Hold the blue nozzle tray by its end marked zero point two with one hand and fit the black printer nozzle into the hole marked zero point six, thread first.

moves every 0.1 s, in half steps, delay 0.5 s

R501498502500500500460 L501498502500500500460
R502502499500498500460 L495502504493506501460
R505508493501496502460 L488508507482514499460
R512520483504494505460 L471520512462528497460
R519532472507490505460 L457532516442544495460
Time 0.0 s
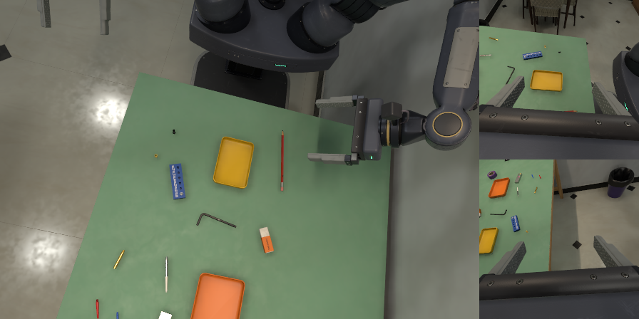C570 R441657365499564423401512512110e496583452 L564653318421559518519496598110e623594381

R525544460509484505470 L451540518432556495460
R529556449512480509500 L446542519428566496460
R534562446510480510500 L445544521427570494471
R532562447510480510500 L446544519431572493500
R533556451509480508500 L446544519433576492500
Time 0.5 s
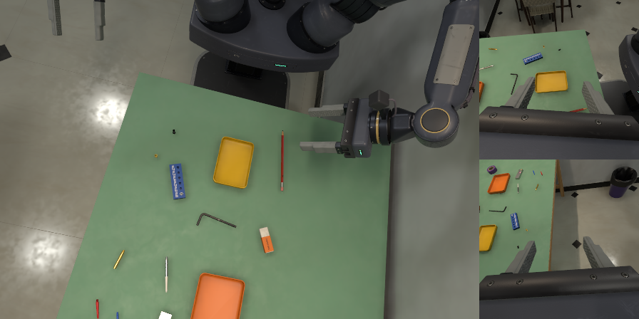C570 R443662360501566425401510507066e493583450 L558658320426565517539522589068e622594381

R527548456508482507500 L446544515435578492500
R519534470507486505500 L447544514438580493500
R514520482504492502500 L449546512441584490500
R508508491501496502500 L449542512446584489500
L449540512450584488500
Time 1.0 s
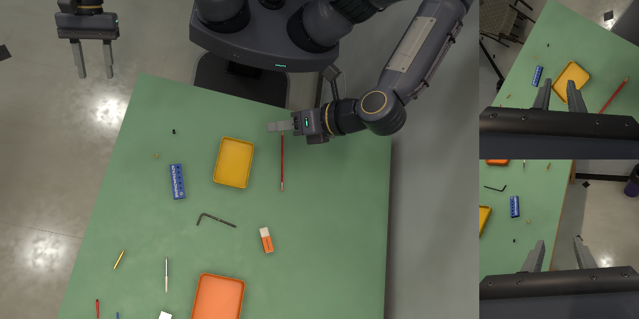C570 R451678346509574433401502489046e477586438 L544670324440579514580558519024e617594378

L447542511453588489500
L446542509456592489500
L447540506460590488500
L445540508463592486500
L443540509468594485500
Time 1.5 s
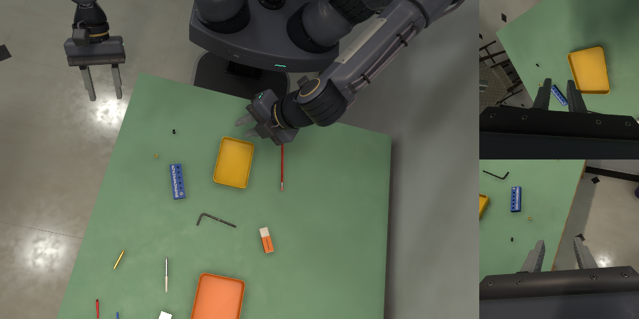C570 R454684341512577437402500481046e472588432 L529682328457590510562538431024e606598371

L443538509472594484500
L441538509475596484500
L438540508479598483500
L441538509482594484500
L442536510488592484500
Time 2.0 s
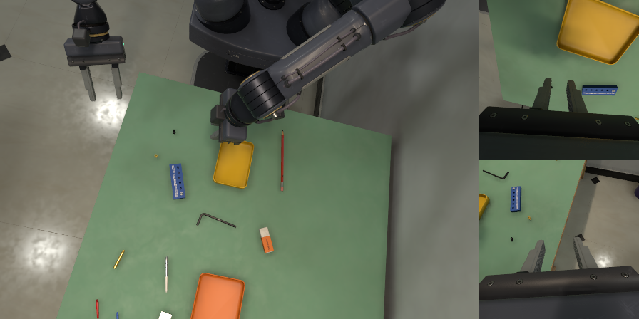C570 R454684341512577437402500481046e472588432 L514694329476597506485502401024e590607364

L452530510492576486500
L469520506495550491500
L485508504496528495500
hold
hold
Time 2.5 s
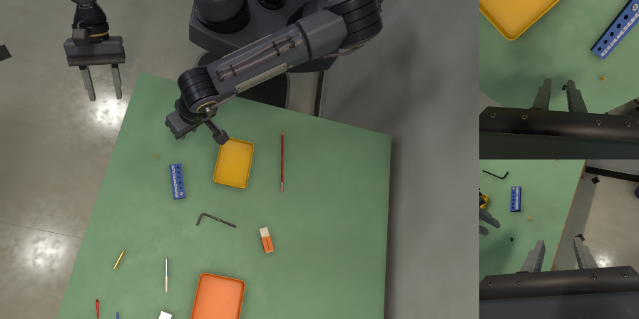C570 R454684341512577437402500481046e472588432 L497705332495600502413496452024e568622360

hold
hold
L501498502500500500500
R502496503 L502498503
hold
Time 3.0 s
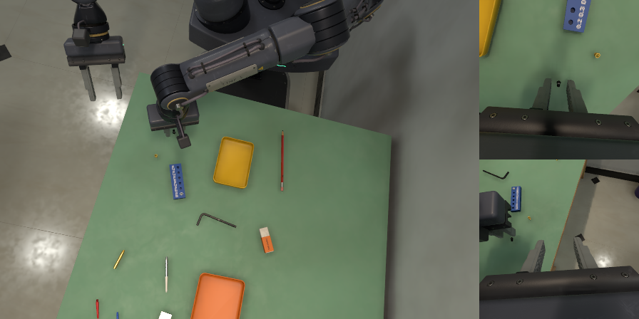C570 R454684341512577437402500481046e472588432 L492708333500600500403500475024e562628361

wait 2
L503506500500500500491
L503514500
L503520500
L503520500
L503518500
L501514502
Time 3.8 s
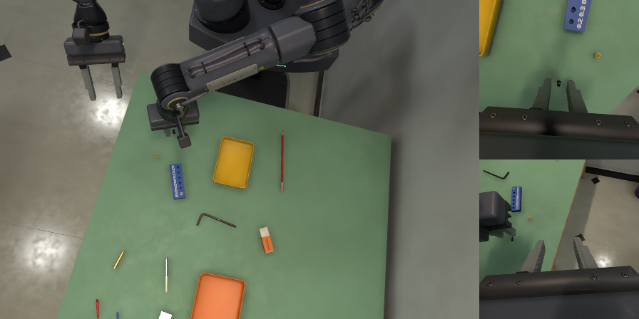C570 R454683341512577437402500481046e472588433 L492708333500600500403500475024e562628361

L501506502
hold
hold
hold
L501500502500500500497
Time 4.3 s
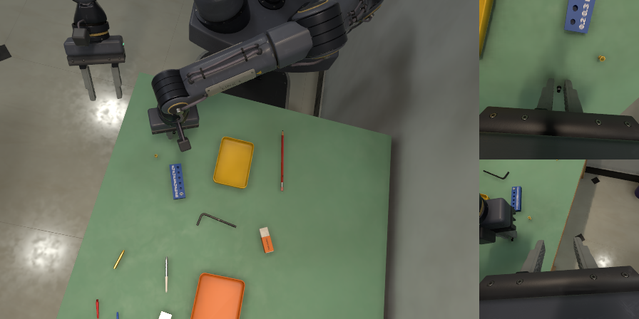C570 R454683341512577437402500481046e472588433 L492713332500600500403500475015e561630360

L501500502500500500496
hold
hold
hold
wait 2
L503498500501500502497
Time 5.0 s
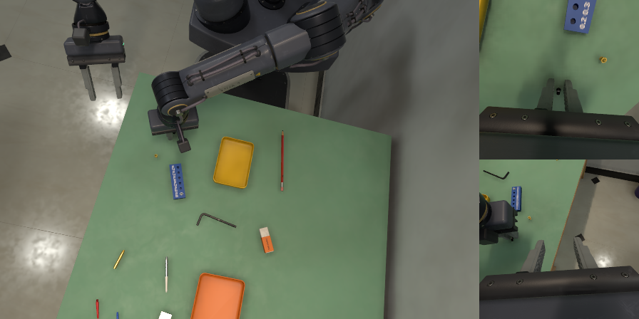C570 R454683341512577437402500481046e472588433 L492714332500600500403500475015e561630360

hold
hold
L502496503
L502488503
L501478502498498501500
L502468496498488501500
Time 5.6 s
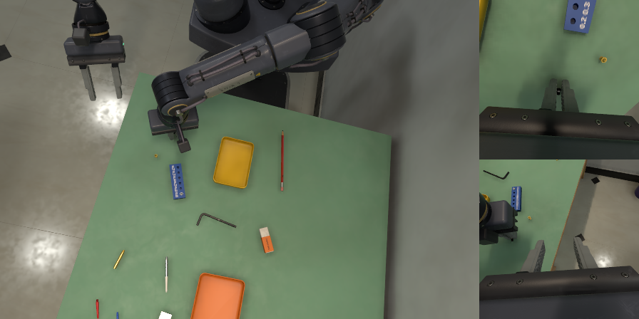C570 R454683341512577437402500481046e472588433 L492714332500600501403500475008e561631360

L504466492499472506500
L503476485501444512500
L507490479502420516500
L506498475504408518500
L504498476508406519500
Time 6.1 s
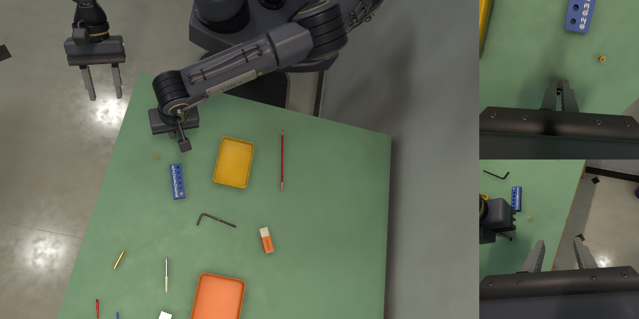C570 R454683341512577437402500481046e472588433 L492711332499600500404500474008e562628361

L503500478513404520500
L501500476516404520500
L501500476519404521500
L500498477522406521500
L500498477526406523500
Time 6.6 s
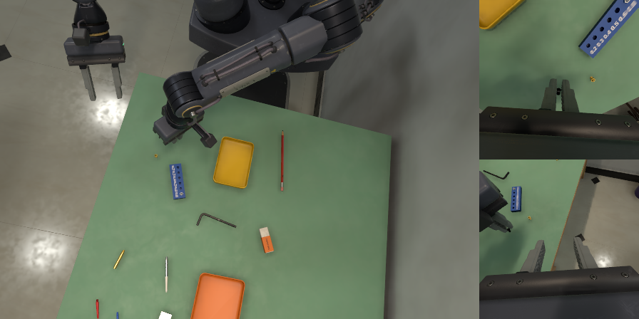C570 R454683341512577437402500481046e472588433 L493707327487599498440491421008e568623361

L498500478527410522500
L496498475530410522500
L494496477534412524500
L495496474538410526500
R503500500 L495498474540412525500
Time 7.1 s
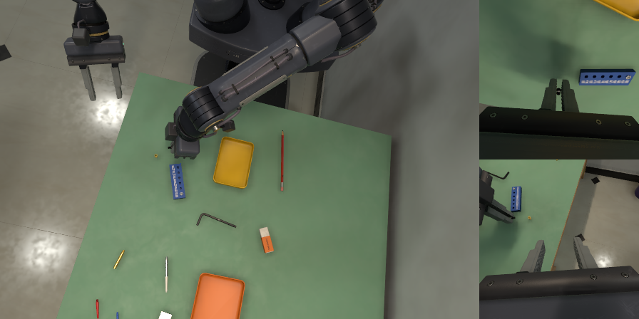C570 R454683341512577437402500481046e472588433 L492708320470595497526505403008e571620360

R510502497 L495498474544414524500
R520508490 L495496471545418525500
R535516477 L494494469548420526500
R550526466 L495494468552420528500
R567534455 L497494467555422528500
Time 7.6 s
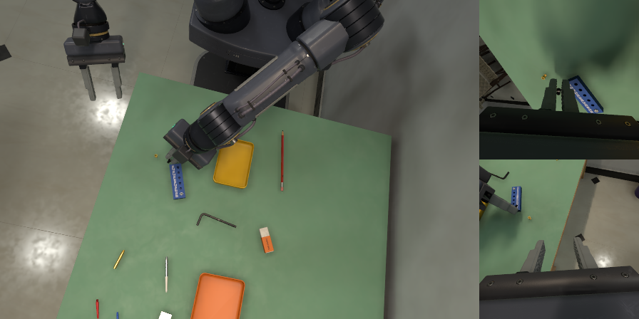C570 R454683341512577437402500481046e472588432 L491707313454589494583541461008e573620359

R574538449 L498494468557426527500
R578540447 L497494467559428527500
R579540445 L497494464564428529500
R579540445 L501496466565432528500
R576540448 L502498468561440526500
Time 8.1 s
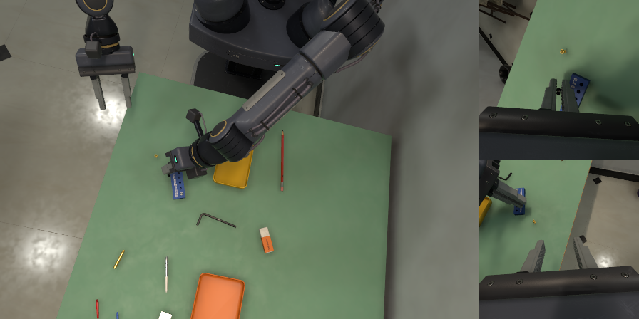C570 R462688334512577437402500481046e469590426 L489707304439579492567556549008e575623356

R567534455 L503506478543458519500
R557528463 L504514489528472513500
R540518473 L505516496513486507500
R524510486 L506518501
R512502493 L504510502
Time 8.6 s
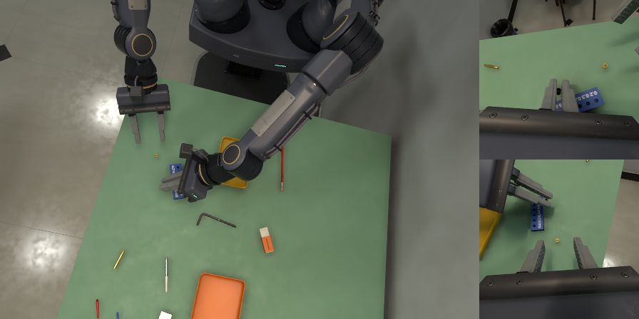C570 R483700319512577437402500481046e469596404 L488706295427568491505519598008e577630352

R504500499
L501498502500500500500
hold
hold
R503506498500500500493
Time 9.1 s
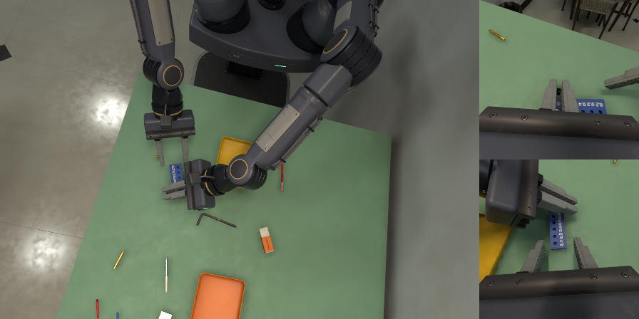C570 R494706311512577437402500481046e472599394 L488710292423563490487500599008e578633349

R503512495
R502518493
R502518496
R503516495
R502512496
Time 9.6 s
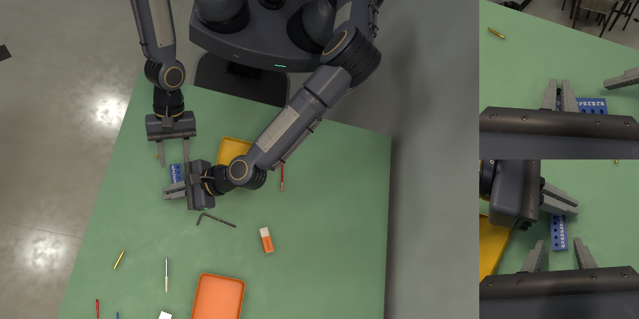C570 R494706311512577437402500481046e472600393 L489710292423563490487500599008e578633349

hold
R501500502
hold
R501498502500500500461
hold
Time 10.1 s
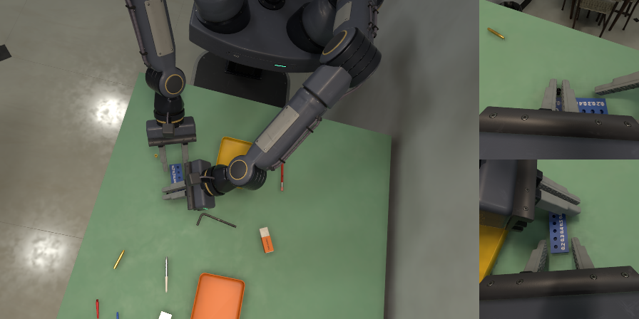C570 R494711309512577437402500481039e469604390 L488710292423563490487500599008e578633350

hold
hold
hold
hold
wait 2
L507498502
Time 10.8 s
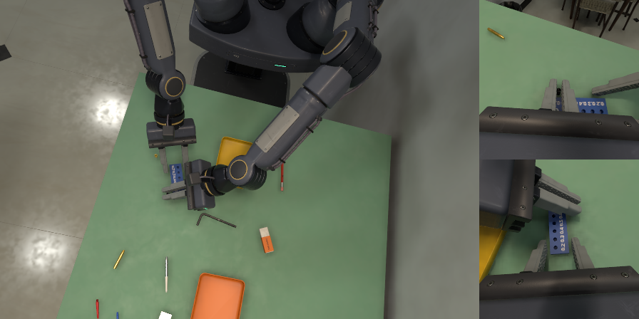C570 R494712308512577437402500481030e469604389 L488710292423563490487500599008e578633350

L511496504
L510496503
L507496502
hold
L505496503
L505496503
L507496502
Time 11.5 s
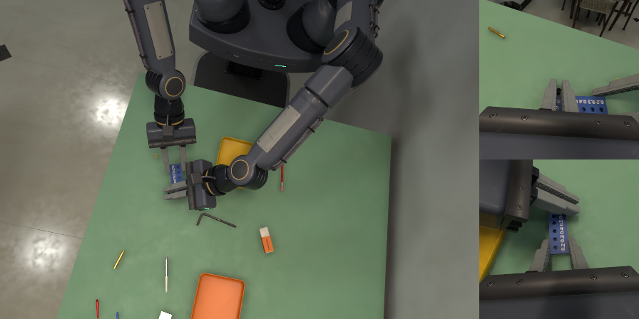C570 R494712308512577437402500481029e469604389 L490710292423563490487500599008e579633349

hold
hold
hold
R501498502498500501505 L498498501499500498497
L496496501
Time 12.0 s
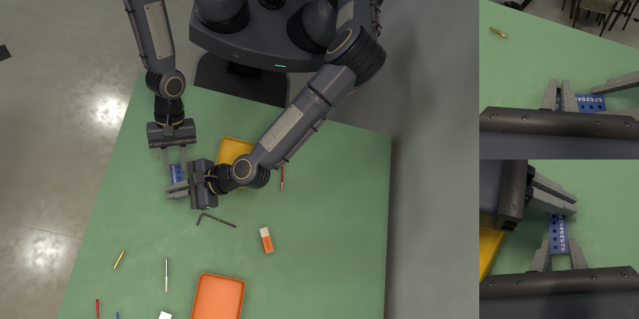C570 R494712308512577437402500481029e469604389 L490710293423563490487500599008e580632349

L496490501500500500500
R501500502500498500500 L501484502500502500500
R503498500500492500500 L511482504500508500500
R501498502500486500500 L520486510501516502500
R502496503500478500500 L527492515502524503500
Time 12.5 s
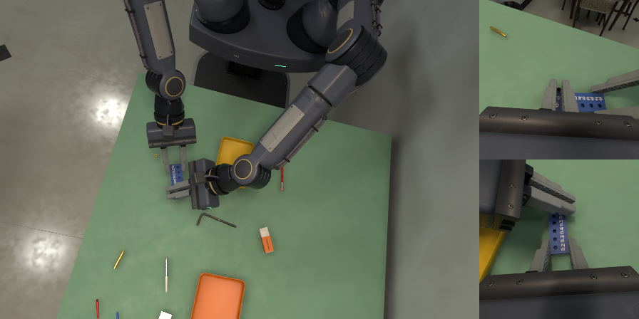C570 R494712308512576437402500481029e469604390 L490709292424564489487500599008e579632350

R501496502500474500500 L532496518502530506500
R501498502500474500500 L532500521502532509500
R501500502500476500500 L532500521501530512500
R501500502500482500500 L522502518502522509500
R501500502500488500500 L513504513501514504500
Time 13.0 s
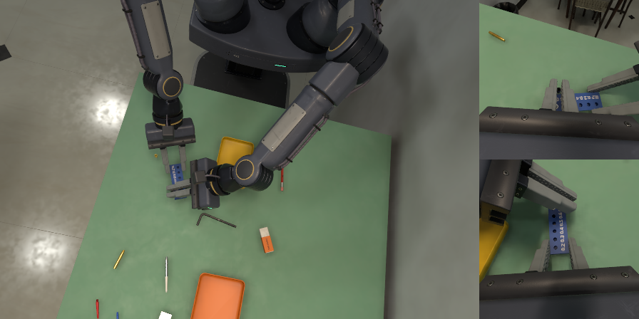C570 R494712308517577438403500474029e466606391 L493706293423563496495499600007e582632349

L503502508500506503500
hold
hold
hold
hold
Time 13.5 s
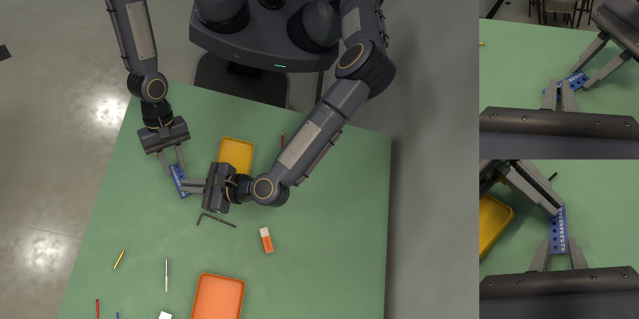C570 R494712308529577443411500455029e460608392 L500707298420558517519498598007e587637345

L504500502
L504502502
L503502500
L501502502
L502502503
L502504503
hold
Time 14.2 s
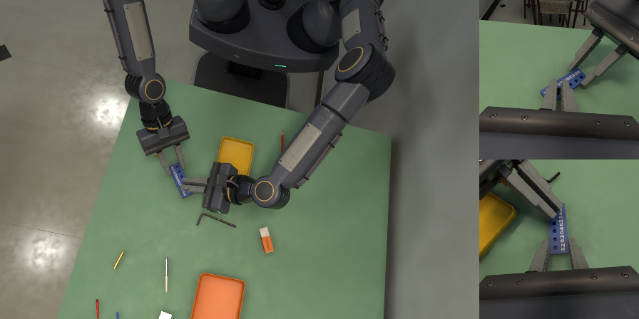C570 R494712308530577443411500453029e460609392 L500708298420557518521499598007e588638345

hold
L501502502
L500500503
hold
hold
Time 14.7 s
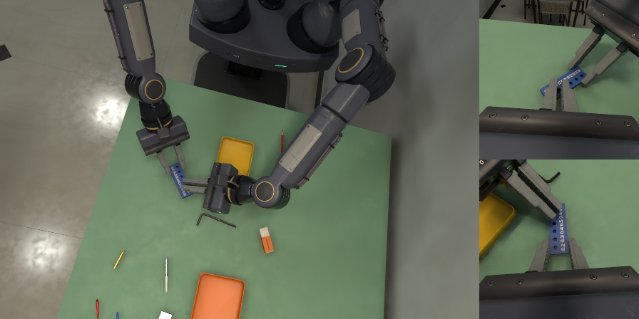C570 R494712308530577443411500453029e460609392 L500708298420557518521499598007e588638345

hold
L501500502
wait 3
L503500500500500497500
L501500502499500493500
L501502502499500493500
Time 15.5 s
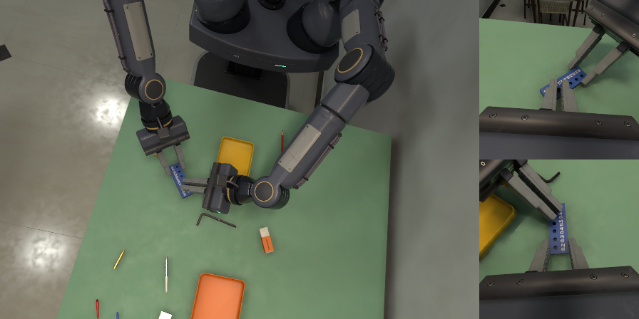C570 R494712308530577443411500453029e460609392 L500709298420557518521499598007e588639345

L501502502499500496500
hold
L501500502
hold
hold
hold
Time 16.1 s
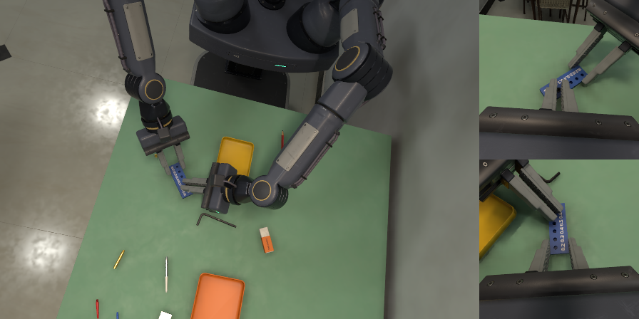C570 R494712308530577443411500453029e460609392 L500709298422560518521498598007e586638345

L501498502500500500509
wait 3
L504494502
L507486502
L514470499
L528452496
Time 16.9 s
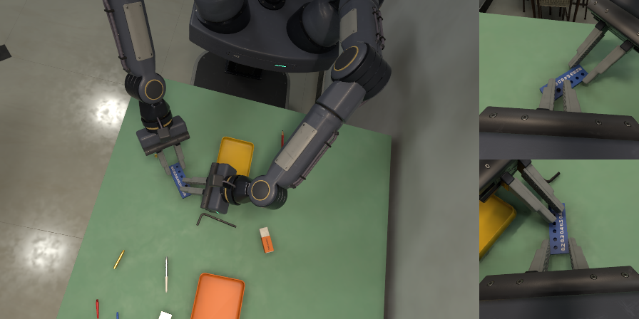C570 R494712308530577443411500454029e460609392 L500710298423561518521498598016e586638345

L539438495500500500524
L545430493
L542438492
L532458495
L517478499
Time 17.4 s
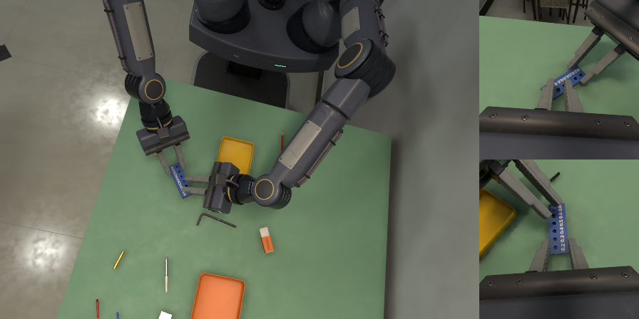C570 R494712308530577443411500454029e460609392 L503704298423561518521498598016e588634346

L506490501500502500500
hold
hold
hold
R501498502500500500521
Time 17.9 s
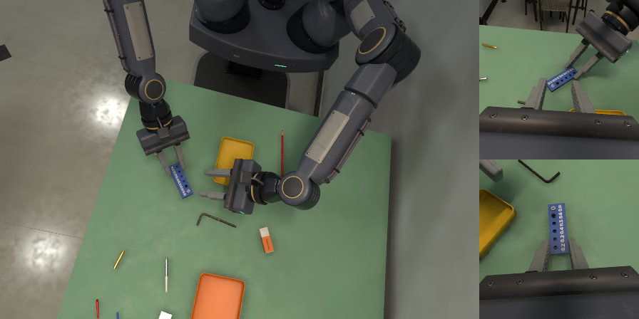C570 R494712308530577443411500454029e460609392 L511691296423561518521498598040e594626349

hold
hold
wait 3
R500494503
R501486504
R497466512
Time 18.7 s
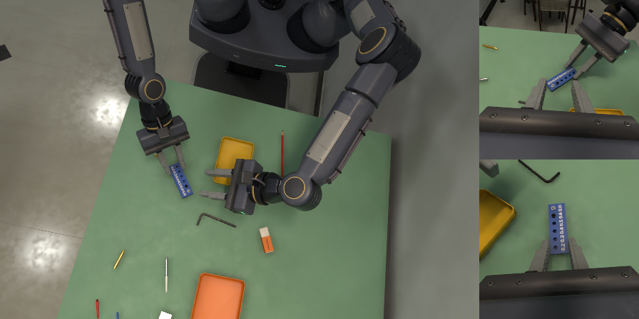C570 R494712308530577443411500453039e460609392 L511691296423561518521498598040e594626349

R492444522
R487428528e516454556
R486424534
R485434530
R492454522
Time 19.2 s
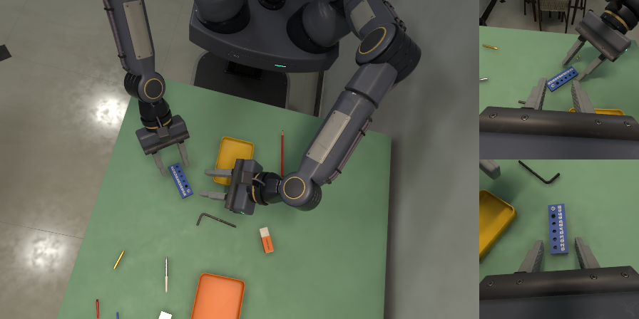C570 R494710309530577443411500453050e462606394 L511691296423561518521498598040e594626349

R496476511
R498490504
hold
hold
hold
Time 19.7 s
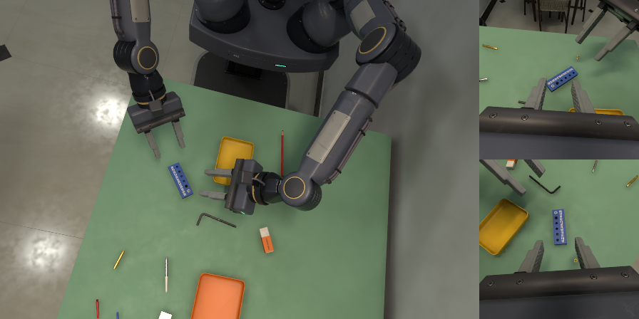C570 R490692316530577443411500454050e466595409 L511690296423561518521498598040e594626349

hold
hold
hold
hold
hold
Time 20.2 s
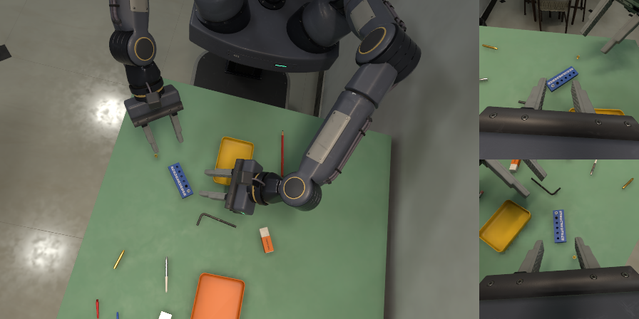C570 R490690317530577443411500453050e467595410 L511691296423561518521498598040e594626349

hold
hold
hold
hold
hold
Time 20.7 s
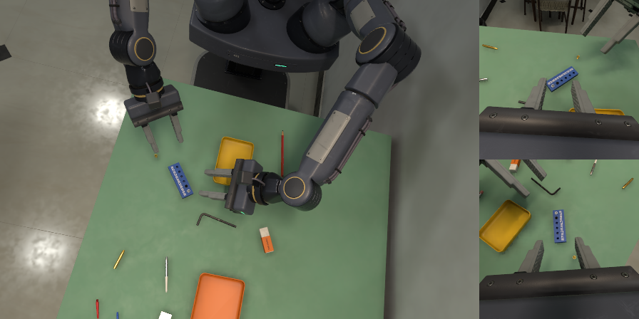C570 R490691317530577443411500454050e467595410 L511691296423561518521498598040e594626349

done
